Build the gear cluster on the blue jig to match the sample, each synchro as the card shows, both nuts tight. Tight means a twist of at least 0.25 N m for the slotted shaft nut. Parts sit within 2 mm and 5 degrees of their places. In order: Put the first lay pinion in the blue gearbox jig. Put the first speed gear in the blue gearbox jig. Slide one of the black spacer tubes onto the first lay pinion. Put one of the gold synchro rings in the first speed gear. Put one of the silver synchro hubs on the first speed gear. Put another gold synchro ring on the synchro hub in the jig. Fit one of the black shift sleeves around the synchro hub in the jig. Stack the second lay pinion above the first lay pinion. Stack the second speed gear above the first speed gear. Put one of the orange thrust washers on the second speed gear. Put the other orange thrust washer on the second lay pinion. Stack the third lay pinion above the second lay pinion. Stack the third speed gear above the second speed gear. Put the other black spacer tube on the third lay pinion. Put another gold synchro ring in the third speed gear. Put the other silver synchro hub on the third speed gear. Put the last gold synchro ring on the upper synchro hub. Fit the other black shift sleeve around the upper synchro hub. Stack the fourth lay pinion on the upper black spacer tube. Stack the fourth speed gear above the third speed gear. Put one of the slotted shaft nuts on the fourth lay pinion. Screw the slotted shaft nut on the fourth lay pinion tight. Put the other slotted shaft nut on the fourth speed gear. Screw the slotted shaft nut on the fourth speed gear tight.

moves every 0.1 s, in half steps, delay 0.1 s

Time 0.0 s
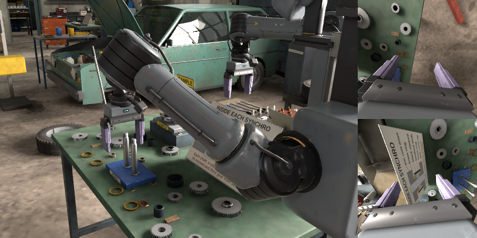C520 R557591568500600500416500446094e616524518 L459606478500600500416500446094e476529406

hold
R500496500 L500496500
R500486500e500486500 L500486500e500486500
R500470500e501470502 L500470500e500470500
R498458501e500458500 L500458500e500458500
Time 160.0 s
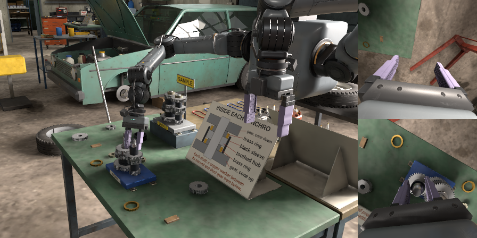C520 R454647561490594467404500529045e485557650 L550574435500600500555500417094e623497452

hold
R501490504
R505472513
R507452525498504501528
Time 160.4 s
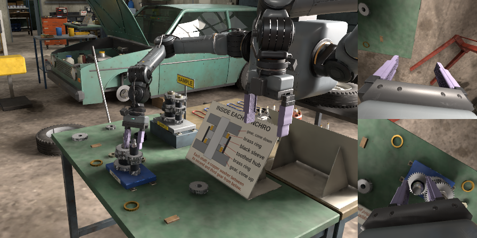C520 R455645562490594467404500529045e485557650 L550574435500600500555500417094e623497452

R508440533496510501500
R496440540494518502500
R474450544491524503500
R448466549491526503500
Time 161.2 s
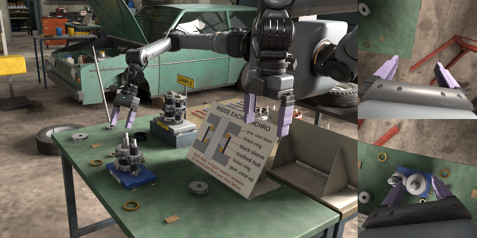C520 R437630581474589462418500557073e493552668 L550574435500600500555500417094e623497452

R408530545492528507500e499506498
R415548540492528507500
R424564537493528509500
R440580528493528509500
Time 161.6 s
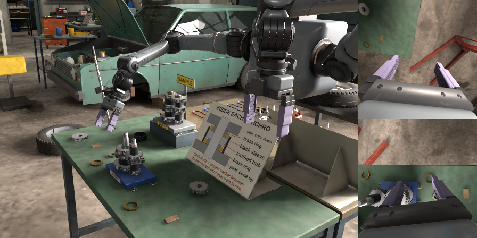C520 R417638590462585464432501574073e493554667 L550574435500600500555500417094e623497452

R455592523493528511500
R468596516493528511500
R478592510493528511500
R489578506495526510500
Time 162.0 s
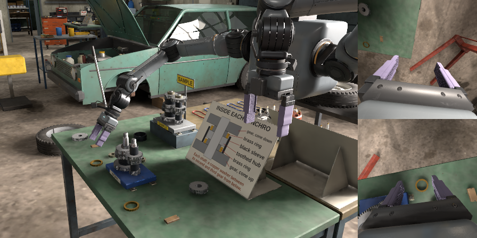C520 R408657595449580469449500586073e491563662 L550574435500600500555500417094e623497452

R496558501497520510500
R498538501498514507500
R500522500499506503500
R500510500
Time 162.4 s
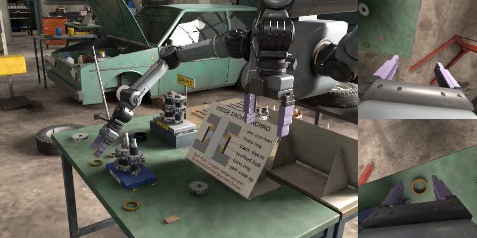C520 R406669596441577475461500592073e491571658 L550574435500600500555500417094e623497452

R500504500
hold
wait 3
R502500499
hold
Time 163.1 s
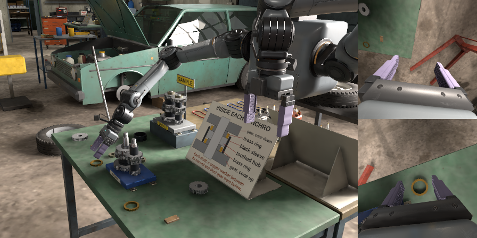C520 R406669596441577475461500592073e491571657 L550574435500600500555500417094e623497452

hold
hold
R498514501
R497528499
R499538498
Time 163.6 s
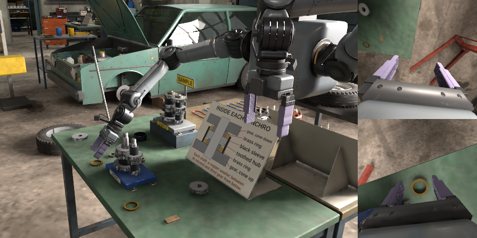C520 R406670596441577475461500592073e491572657 L550574435500600500555500417094e623497452

R499538498e496516478
R500532500
R498520501
R501512502
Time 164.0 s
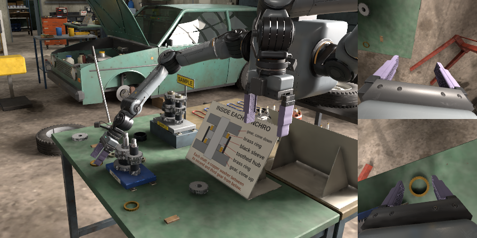C520 R406678595441577475461500592073e490575652 L550574435500600500555500417094e623497452

hold
hold
R500500500500500500460
R500500500500500500460
R500500500500500500460
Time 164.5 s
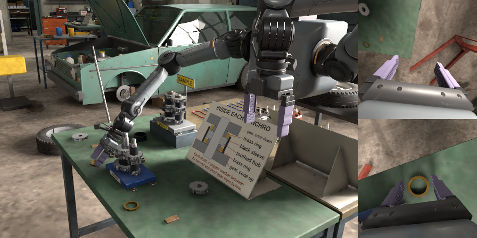C520 R406680596441577475461500592073e490576652 L550574435500600500555500417094e623497452

hold
R500500500500500500460
R500500500500500500490
R500500500500500500490
R500500500500500500490
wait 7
R500480500
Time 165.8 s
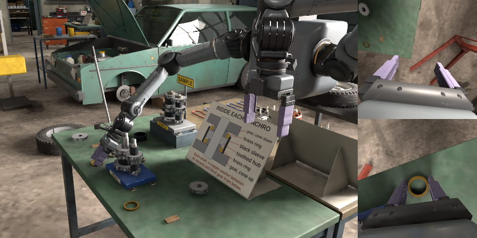C520 R406680596441577475461500592056e490576652 L550574435500600500555500417094e623497452

R500458500
R502438499
R508428497
R518418491
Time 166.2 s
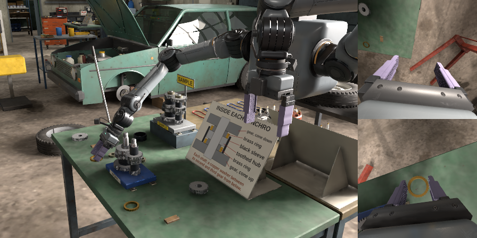C520 R407672596441577475461500592056e490572656 L550574435500600500555500417094e623497452

R527410486
R532406484
R536406482
R545412477
